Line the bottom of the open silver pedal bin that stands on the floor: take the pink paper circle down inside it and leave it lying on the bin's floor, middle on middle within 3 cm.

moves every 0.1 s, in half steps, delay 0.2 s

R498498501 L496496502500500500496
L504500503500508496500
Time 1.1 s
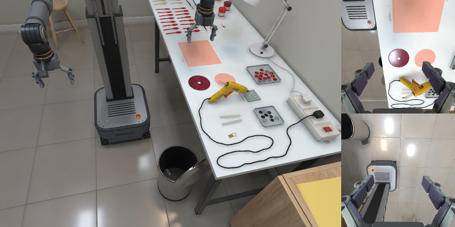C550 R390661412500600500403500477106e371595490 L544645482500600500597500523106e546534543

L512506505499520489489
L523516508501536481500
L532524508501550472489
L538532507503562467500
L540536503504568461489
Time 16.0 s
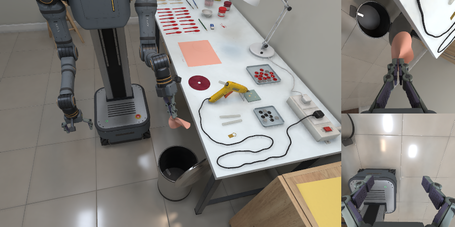C550 R390745412500600500403500477106e372678490 L513682394528586458576453454001e480670488

R501548502e499552498 L499548503e501552497
R501548502e499552498 L499550503e499552498
R499552503e499552498 L499552503e499552498
R498554501e499552498 L498552501e499552498
R498552501e499552498 L500552500e501552497
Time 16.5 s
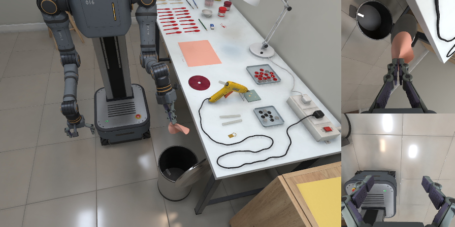C550 R390758412500600500403500477106e372690490 L513694394528586458576453454001e480682489

R500550500e499552498 L500548500e500550496
R501550502e501552497 L501550502e501550497
R501548502e502552499 L499548503e501550497
R501548502e499552498 L499550503e499552498
R500550500e499552498 L499550503e499552498
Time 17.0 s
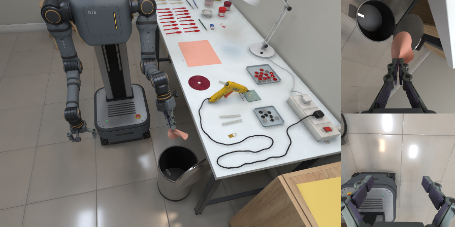C550 R390769412500600500403500477106e372701490 L513705394528586458576453454001e480693488

R498550501e499552498 L501550502e501552497
R498546501e499552498 L500546500e500550496
R498540501e500552500 L500540500e501548493
R501532502e500546500 L498530501e501542493
R500522500e500532500 L499520503e500530496
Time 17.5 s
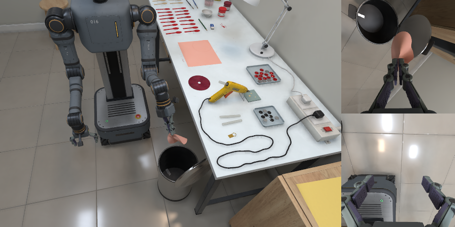C550 R390779412500600500403500477106e372712490 L513715394528586458576453454001e480704488

L499510503
R500504500
hold
hold
hold
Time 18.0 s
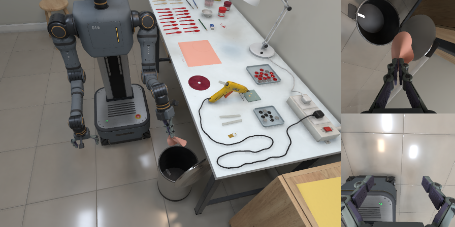C550 R390784412500600500403500477106e372718490 L513721394528586458576453454001e480710488

hold
R501500502 L501500502
R501506502e500508500 L501506502e501506497
R499514503e500516500 L500514500e501516497
R498526501e499528498 L498526501e499526498
R500534500e499536498 L498534501e499536498
R500544500e501544497 L499544503e499544498
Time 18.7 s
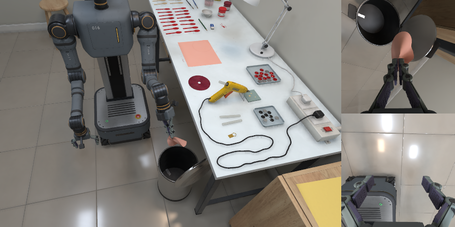C550 R390785412500600500403500477106e372719490 L513721394528586458576453454001e480711488

R500552500e501550497 L501552502e500550500
R500562500e501552497 L501562502e499554503
R500562500e501552497 L500562500e499554503
R498556501e499552498 L500556500e500552500
R499552503e500552500 L500550500e499552498
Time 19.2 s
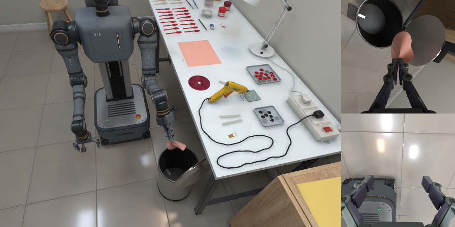C550 R390794412500600500403500477106e372728490 L513731394528586458576453454001e480720488

R499550503e500552500 L499550503e499552498
R501548502e500552500 L499548503e499552498
R500550500e501552497 L499550503e499552498
R500552500e501552497 L500550500e499552498
R500552500e499552498 L500550500e501552497
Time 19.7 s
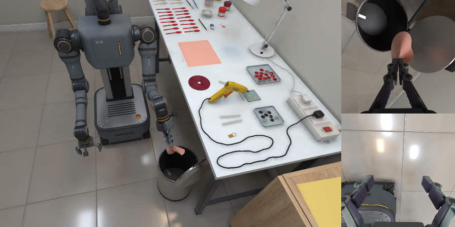C550 R390808412500600500403500477106e372740490 L513744394528586458576453454001e480732489

R500548500e500552500 L500548500e501552497
R500550500e500552500 L501550502e499552498
R501550502e500552500 L501550502e499552498
R501550502e500552500 L499550503e499552498
R500552500e500552500 L498552501e499552498
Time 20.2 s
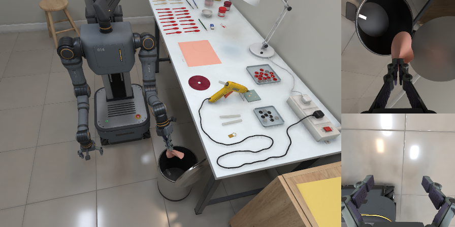C550 R390819412500600500403500477106e372751490 L513755394528586458576453454001e480743488

R498550501e499552498 L498550501e499552498
R498552501e499552498 L500552500e499552498
R500548500e500552500 L500548500e501552497
R500550500e500552500 L501550502e501552497
R500550500e500552500 L501550502e501552497
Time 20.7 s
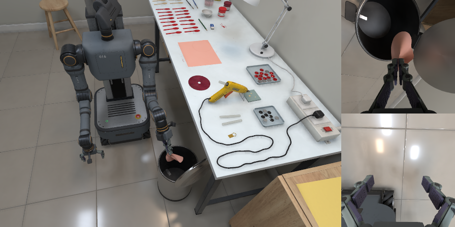C550 R390830412500600500403500477106e372762490 L513766394528586458576453454001e480754488

R500552500e500552500 L501550502e499552498
R501552502e500552500 L500552500e499552498
R500550500e500552500 L498550501e499552498
R500552500e500552500 L498552501e499552498
R500550500e500552500 L499550503e499552498
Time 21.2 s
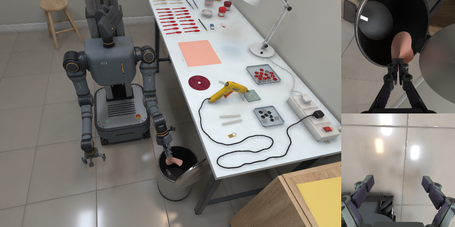C550 R390841412500600500403500477106e372773490 L513777394528586458576453454001e480765488

R500550500e500552500 L501550502e501552497
R500548500e500552500 L500548500e501552497
R501546502e500552500 L500546500e500550496
R501540502e500552500 L500538500e501548493
R500530500e500542500 L501528502e502540495
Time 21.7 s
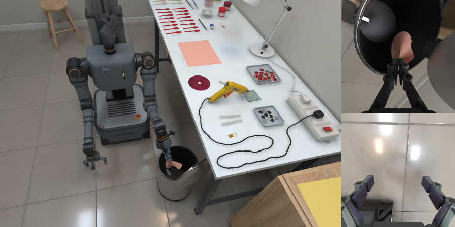C550 R390852412500600500403500477106e372784490 L513789394528586458576453454001e480776488

R500518500e500528500 L501518502e500526496
hold
hold
hold
L507518496506502503500
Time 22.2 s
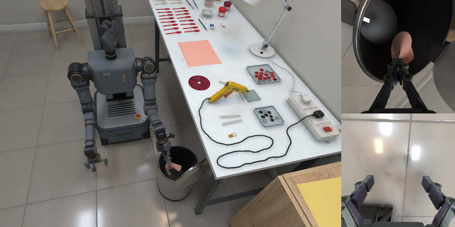C550 R390858412500600500403500477106e372792490 L513795394528586458576453454001e480784488

L517538493514504506500
L527572488525508509500
L535596486534512513500
L539618488538516516500
L538630491539518518500
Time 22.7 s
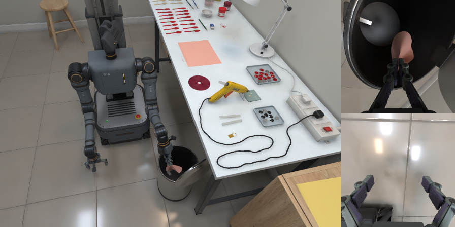C550 R390859412500600500403500477106e372792490 L514799393525589462576457451001e484782486

L532634496535518520500
L526632502531518520500
L521620509525516516500
L516604512516516512500
L512586514509514509500
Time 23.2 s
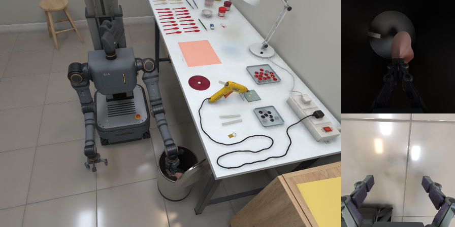C550 R390859412500600500403500477106e372792490 L523828391509599488572485432001e494773475

L509570513506512506500
L508554514503510505500
L505540513
L503524510499504503500
hold
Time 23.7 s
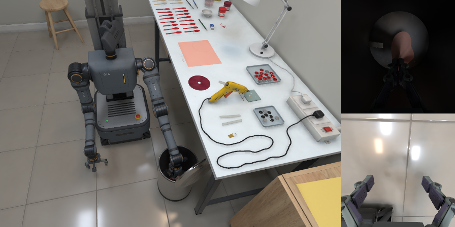C550 R390859412500600500403500477106e372792490 L525847393501600497565497424001e498762466

hold
L498498501
hold
hold
hold
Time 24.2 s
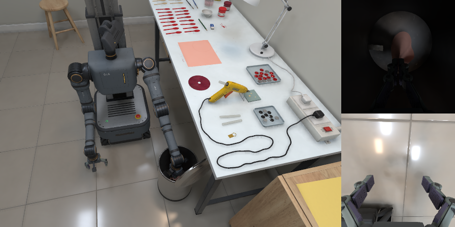C550 R390859412500600500403500477106e372792490 L526850394500600497564498423001e499759465

L499496503500500500514
hold
hold
hold
hold
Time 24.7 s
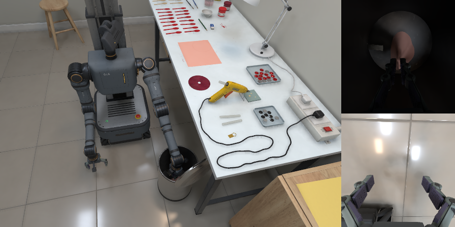C550 R390859412500600500403500477106e372792490 L526850394500600497564498423010e499759465

hold
hold
hold
hold
hold
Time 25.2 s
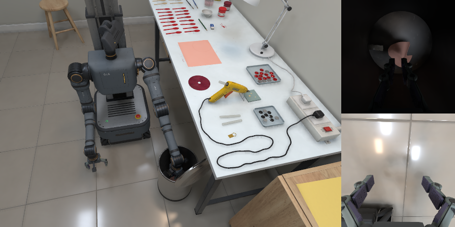C550 R390859412500600500403500477106e372792490 L526850394500600497564498423015e499759465

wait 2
L501478497502500499500
L502456492502502499505
L503424485504502498500
L503400480504502498508
L504380478501500497500
L504370478498500496504
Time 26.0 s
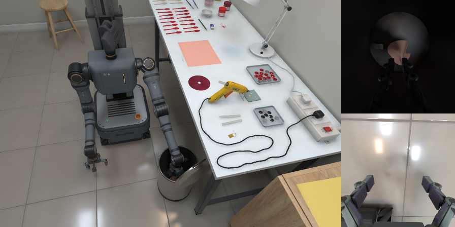C550 R390859412500600500403500477106e372792490 L526845393500600498564498423021e499761466

L506366481495500496500
L504364482494500494503
L502364487494500494500
L500362491497500495503
L499366494498500496500
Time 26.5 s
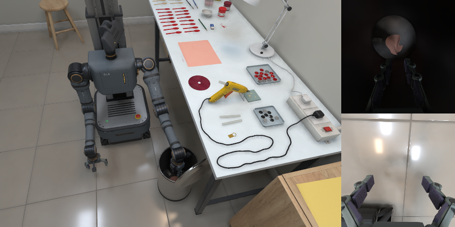C550 R390859412500600500403500477106e372792490 L527821388503600496563495423029e499762467

L499372498
L496394502
L498416505
L498450505
hold
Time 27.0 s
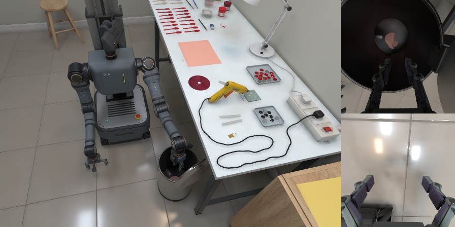C550 R390859412500600500403500477106e372792490 L527791387506600493563491423034e499758464

hold
hold
hold
hold
hold
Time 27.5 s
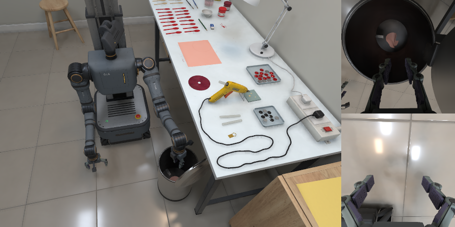C550 R390859412500600500403500477106e372792490 L527786387506600494563492423034e500756463

hold
hold
hold
hold
hold
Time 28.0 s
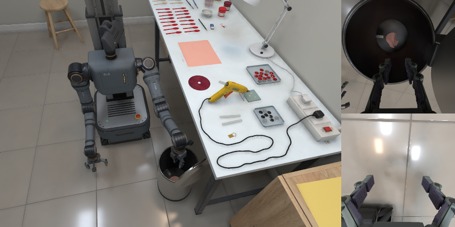C550 R390859412500600500403500477106e372792490 L527786387506600494563492423034e500756463

done
